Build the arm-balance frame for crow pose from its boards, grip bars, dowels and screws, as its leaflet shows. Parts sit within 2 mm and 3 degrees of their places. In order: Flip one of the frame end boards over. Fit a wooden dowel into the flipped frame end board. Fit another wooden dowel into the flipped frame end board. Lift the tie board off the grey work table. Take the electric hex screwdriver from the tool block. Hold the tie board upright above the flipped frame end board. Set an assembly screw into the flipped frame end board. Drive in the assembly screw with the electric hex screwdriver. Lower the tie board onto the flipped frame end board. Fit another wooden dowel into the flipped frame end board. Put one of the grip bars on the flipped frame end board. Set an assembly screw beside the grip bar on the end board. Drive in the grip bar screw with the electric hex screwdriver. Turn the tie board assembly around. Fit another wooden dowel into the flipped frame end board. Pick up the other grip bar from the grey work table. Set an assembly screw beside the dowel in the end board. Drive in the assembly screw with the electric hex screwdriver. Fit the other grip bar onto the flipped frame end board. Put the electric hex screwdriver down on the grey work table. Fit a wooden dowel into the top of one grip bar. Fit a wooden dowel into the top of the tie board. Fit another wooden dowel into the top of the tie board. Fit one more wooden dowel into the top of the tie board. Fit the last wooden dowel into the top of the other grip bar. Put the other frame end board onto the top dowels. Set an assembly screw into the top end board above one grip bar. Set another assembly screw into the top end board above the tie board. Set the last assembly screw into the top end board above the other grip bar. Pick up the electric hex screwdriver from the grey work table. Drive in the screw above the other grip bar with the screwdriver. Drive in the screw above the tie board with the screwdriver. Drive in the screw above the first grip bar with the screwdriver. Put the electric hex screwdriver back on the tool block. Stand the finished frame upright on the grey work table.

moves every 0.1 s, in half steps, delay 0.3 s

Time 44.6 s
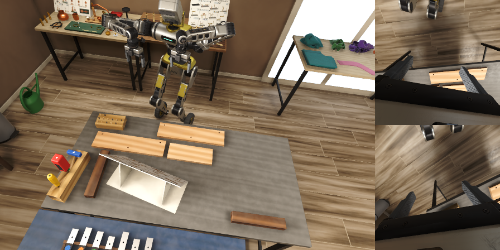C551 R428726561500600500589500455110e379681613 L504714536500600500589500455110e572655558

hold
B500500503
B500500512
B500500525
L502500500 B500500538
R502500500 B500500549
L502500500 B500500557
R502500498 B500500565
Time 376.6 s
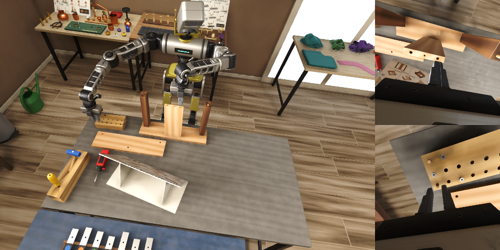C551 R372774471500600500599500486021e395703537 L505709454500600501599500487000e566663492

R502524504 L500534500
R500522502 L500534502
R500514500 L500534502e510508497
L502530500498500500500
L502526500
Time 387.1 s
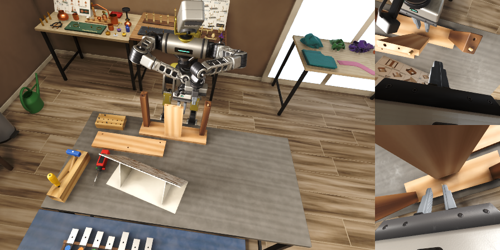C551 R507750469494587451403506523024e445674507 L521706452500600500599500486000e578662494

R502580498483494508500e524576494 L484534501e489512493
R502560500490496503500e504572500 L496534500
R498530502e494538501 L500534500500500500500
L500544500
L502554500
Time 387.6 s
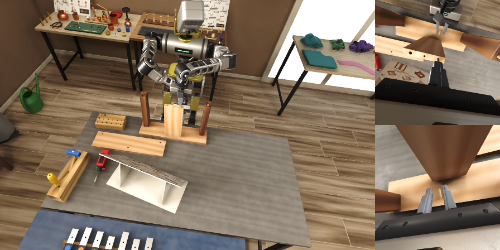C551 R507775468492572431401501513024e455691504 L505711454500600500599500487000e566663492

R500498496 L502554500
L502552500
R500502496
hold
L502538500
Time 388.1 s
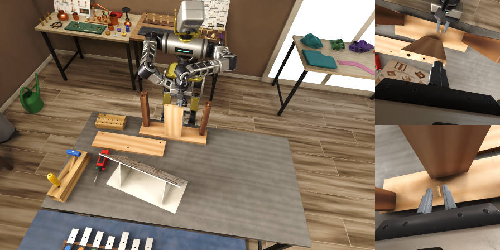C551 R507778469492570429401501512024e454695505 L505714454499600498599501487000e567665491

L504522500
L504512502
L502510502
hold
hold
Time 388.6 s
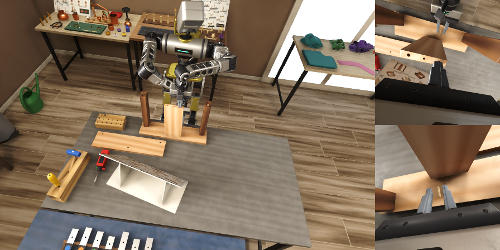C551 R507778468492571430401501512024e454696505 L505715454500600499599500487000e567665491

hold
hold
hold
hold
R500504498
hold
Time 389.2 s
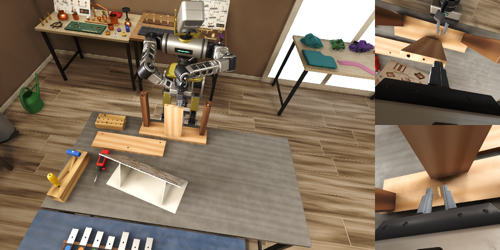C551 R507778468492571430401501512024e454695505 L505714454500600500599500487000e567665491

R500502498
hold
hold
R502516500500502502500 L508490499
R502530500e506536503 L518470498
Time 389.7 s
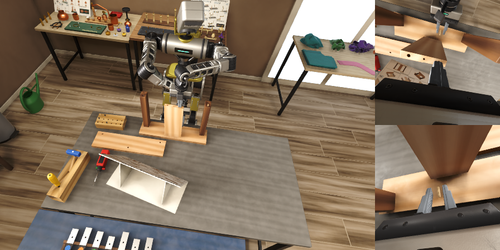C551 R507779468492571430401501512024e454696505 L505714454500600499599500487000e567665491

R502532500e496540504 L545466492
R500526500e494534505 L573478490
R502516502 L591490488
R500504500 L595494488e576498515
L595494490e570498518
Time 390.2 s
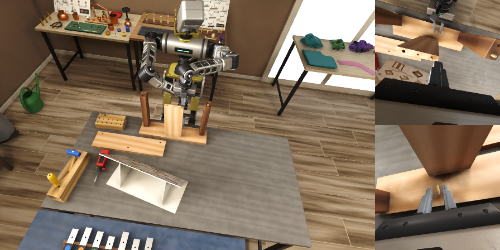C551 R507784468491571430401500513024e455701505 L512709453500600500599500487000e570663492

L593494488e566502520
L595496488e560506519
L589496488
L556496493
hold
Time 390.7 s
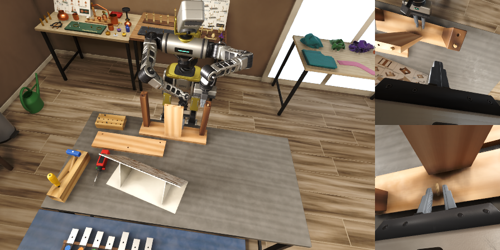C551 R507785468491571430401500513024e455703505 L537708450500600500599500487000e590663496

hold
hold
hold
hold
L500502500
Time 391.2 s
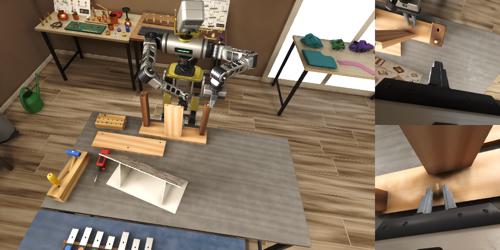C551 R507785468491571430401500513024e455703505 L547707448500600500599500486000e597665499

hold
L502502498
hold
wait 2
R500500500500500500476
hold
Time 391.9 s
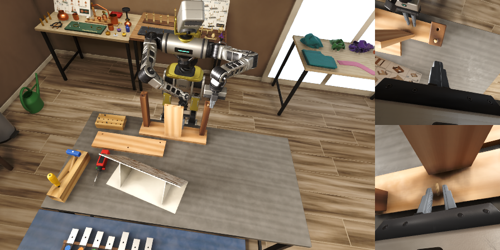C551 R507785468491571430401500513024e455703505 L547707448500600500599500487000e597665499

hold
hold
R500492500
R500478500
R500468498
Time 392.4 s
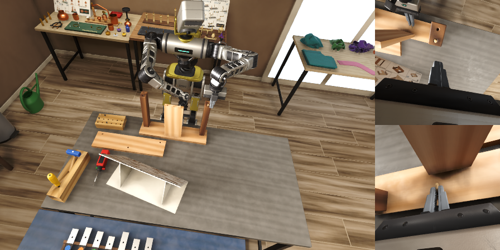C551 R507785468491571430401500513006e455703505 L547707448500600500599500487000e597665499

R500466498
R498464502503506494500
R495456508508512481500
R491450513514516473500
R491448511513518471500
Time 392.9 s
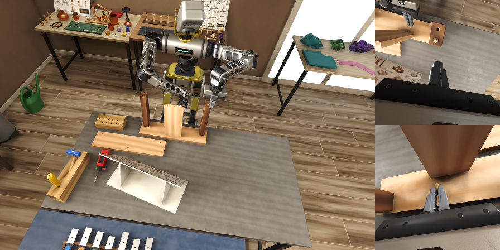C551 R507779468491571430401500513006e453700505 L547707448500600500599500487000e597665499

R493450511513518471500
R495450512513518471500
R493448513515518471500
R493448511515518471500
R493448511513518471500
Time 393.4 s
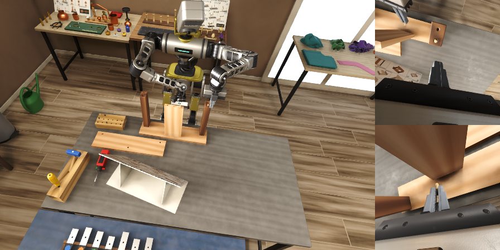C551 R506766471499579439406520528006e440693506 L547707448500600500599500487000e597665499

R493450513513516471500
R493448513515516471500
R495446510515518471500
R495446510513518471500e458488522
R495448510513518471500e458486524
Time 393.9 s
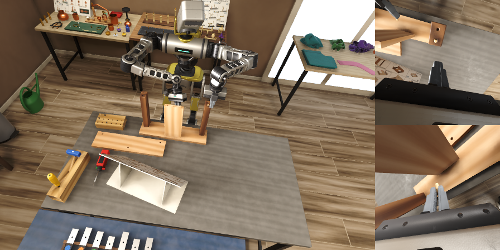C551 R504752474513585449421540547006e427689510 L547707448500600500599500487000e597665499

R495448510515518471500
R493446511515518471500
R493448507515516471500
R492452503516516473500
R490454497518518474500
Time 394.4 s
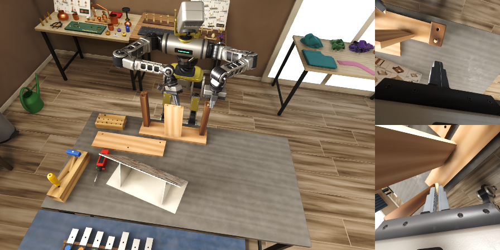C551 R502737477529585457444552565006e416686517 L547707448500600500599500487000e597665499

R487458489520518476500
R482462479522516478500
R480466474526516480500
R479468470526516480500
R479470466526516480500
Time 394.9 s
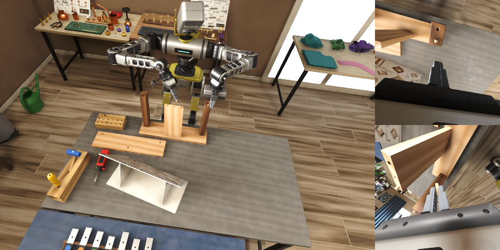C551 R500723477544582464470551580006e408686522 L547707448500600500599500487000e597665499

R479470464528516481500
R479470464528516481500e507496493
R479470464526516482500
R477470464526516482500
R479470466526516482500
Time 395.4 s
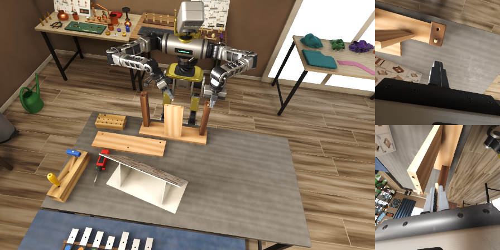C551 R494714469556580478491532594006e407688523 L547707448500600500599500487000e597665499

R481470466526516482500
R483490471521512484500
R488522483513508491500
R495532492
hold
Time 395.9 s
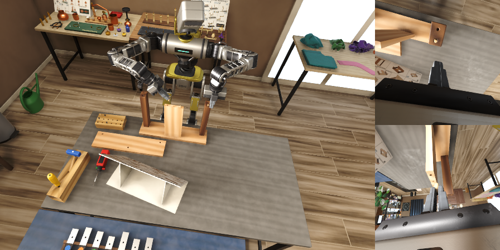C551 R488706459567573489510507599006e410687521 L547707448500600500599500487000e597665499

R500504500500500500500
hold
hold
hold
hold
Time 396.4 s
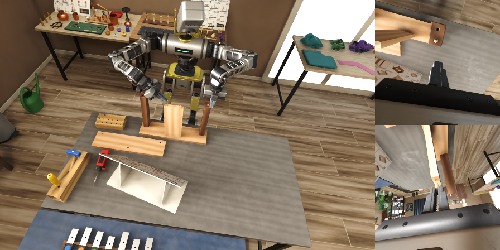C551 R486710457570571491513500599006e410691520 L547707448500600500599500487000e597665499

hold
R502498500
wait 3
R500508500
R500516500
R500524500
R500526500
R500518500
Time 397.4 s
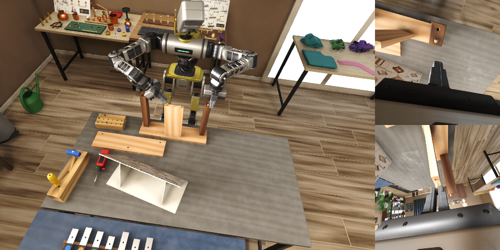C551 R487710457570571491513500599006e410691520 L547707448500600500599500487000e597665499

R500510500500500500500
R500510500e498494500
Re500496500
L500500500
hold
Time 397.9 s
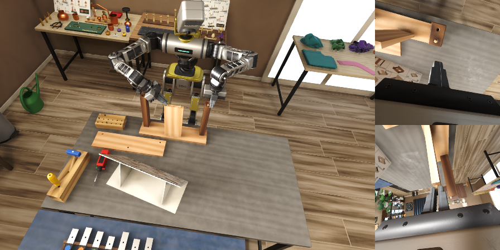C551 R487714457571570490513501599006e410693521 L547707448500600500599500487000e597665499

hold
R500516500
R500522500
hold
hold
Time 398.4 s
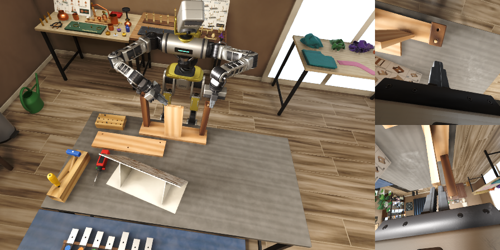C551 R486714457571570490513501599006e409693521 L547707448500600500599500487000e597665499

hold
R500512500
R498504500
R498502500
hold
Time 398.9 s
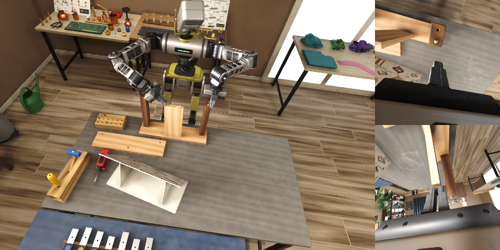C551 R486715457571569490513501599006e409693521 L547707448500600500599500487000e597665499

hold
R498500500500500502515
hold
hold
hold
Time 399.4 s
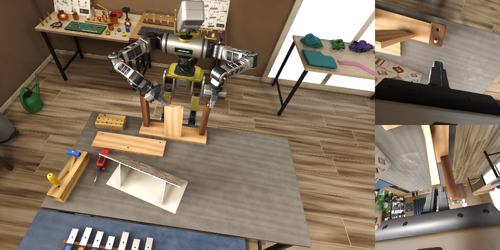C551 R486715457570571491513500599006e409693521 L547707448500600500599500487000e597665499

R500486500 L476500504
R500462500 L437498510
R500456500 L407498514
R500470500 L399498515e430486480
R480494502504506502500 L399498515e426484484
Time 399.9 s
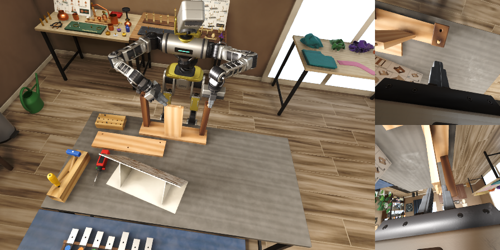C551 R486712457570571491513500599021e409692521 L544707449500600500599500487000e596665498

R442518505513516507500 L399496513e423490487
R415532510519524512500 L399496515e419496489
R408536508521528514500e463492535 L399498515e417498493
R410536508521528514500 L401498515e413498498
R411534510521528512500 L401498515500500502500e408500504
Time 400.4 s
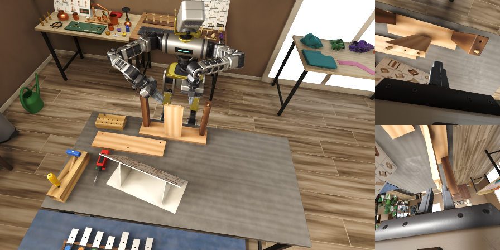C551 R478710458566574490521495598021e407689523 L516706453500600500599500487000e577662493

R409536510521526512500 L413506514
R407534510521526514500 L435520510
R409536510521528514500 L462522503
R411536510521528514500 L486512501
R413538514519528514500e484496523 L496502500
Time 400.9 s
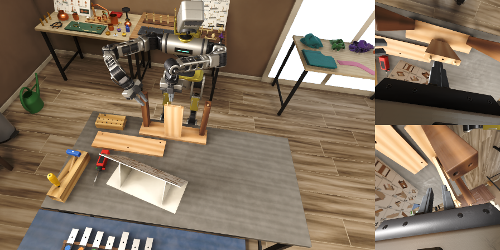C551 R453719461554583490547480586021e399689532 L491707457500600500599500487000e553662493

R415540517517528515500e484494521
R417542519515530513500
R418546523513530515500
R420550525513530515500
R424552529511532515500
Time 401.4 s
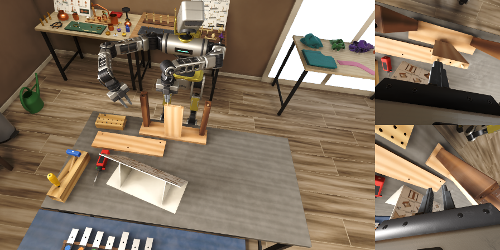C551 R429730464540591493571474566021e394688538 L487709457500600500599500487000e549664494

R424552531509534515500
R424552531509532515500
R424554531509532515500
R424552531507532515500e487502529
R425552533509532515500
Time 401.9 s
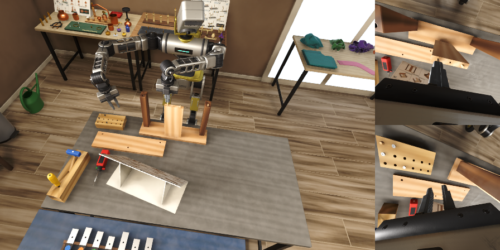C551 R407744472525596493590479538021e389691547 L487709457500600500599500487000e549664494

R423552533509532515500
R423552533509532513500
R425552533509532513500
R434556530507528513500
R450564522505522512500
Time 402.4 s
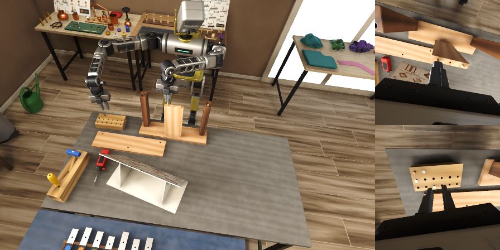C551 R386758481510599496599490507021e386694554 L487709457500600500599500487000e549664494

R469552513503514508500
R488524505
hold
R500500500500500500500
hold
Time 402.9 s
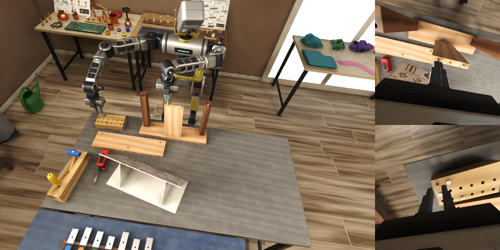C551 R373773487501600501599499487021e386698555 L487709457500600500599500487000e549664494

hold
hold
R502512498 L502514500
R504526498 L502528500
R504532498 L500536500
R500528500 L500538500
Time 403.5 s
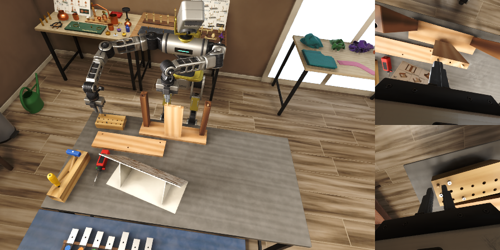C551 R373773487501600501599500487021e386698555 L487709457500600500599500487000e549664494

R498518500 L500552500
L500558500
L500552500
R500502496500500502500 L500548500
hold
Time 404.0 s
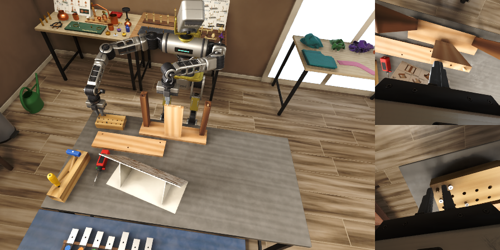C551 R373779487501600500599500487021e387701553 L487714457499600499599501487000e551666492

R498502496500500500500 L500544500
L500530500
L500514502e494498501
L500512502
hold
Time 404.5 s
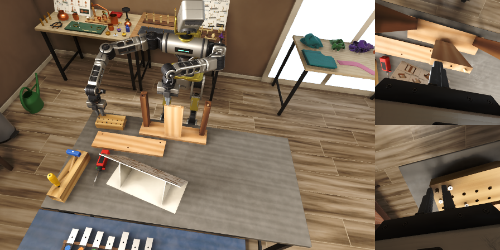C551 R373779487500600500599500487021e387701554 L488714457498600498599501487000e551666492

L498512502
hold
R500502500500500500479 L500508502
L504490500
R500498500 L516470499
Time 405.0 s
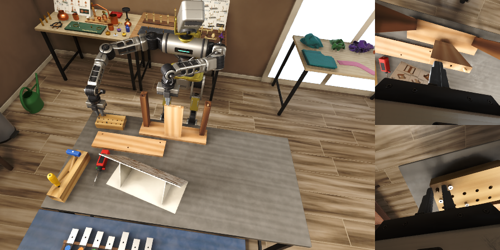C551 R373779487500600500599500487021e387701554 L488714457499600499599501487000e551666492

R500480500 L544464494
R502458500 L574474492
R504444500e495474507 L589484488
R508440497 L587490488
R526438496 L554496493500500498500
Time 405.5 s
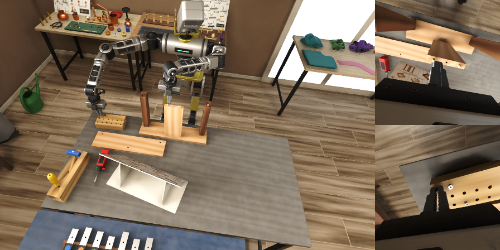C551 R373778487500600500599500487006e386700554 L492710457500600500599500487000e554663493

R546438494 L518500498
R563438490
R575438487 L500500500
R581438487
R581438487
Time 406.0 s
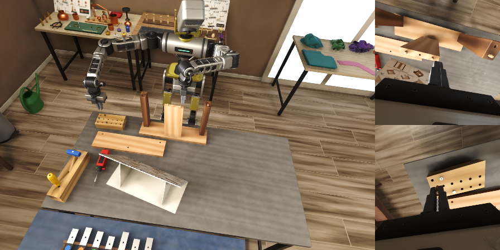C551 R379761486500600500599500487006e385694557 L509707455500600500599500487000e570662492

R581438487e510478477
R581438487e512472473
R581438487 Le498496504
R581438489
R579438489
